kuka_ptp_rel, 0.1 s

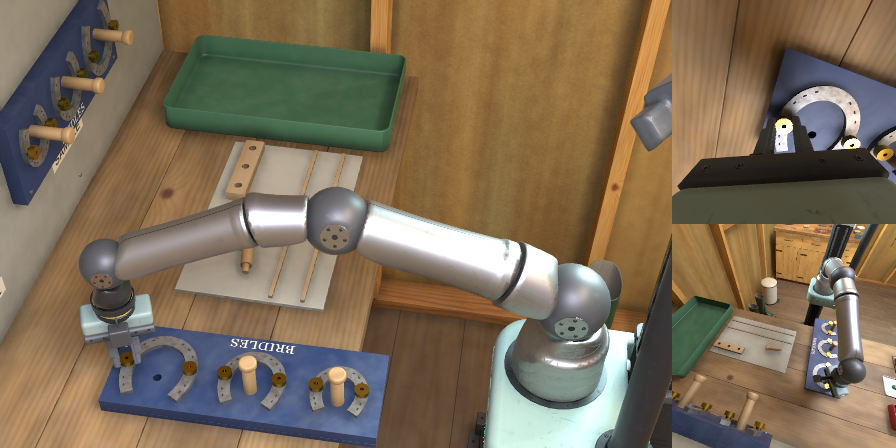R joints -2 65 15 46 -14 71 -102, 744 93 54, 0 0 -100, -91 -42 0, 22. Torso joints 522. Base. Camera 197 1073 1373, 14 -71 -69, -98 -19 0

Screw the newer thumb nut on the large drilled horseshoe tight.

PTP_REL {A1 -0.78, A2 -0.13, A3 -1.95, A4 0.01, A5 1.91, A6 -0.18, A7 11.07}
GRIP(0.0)
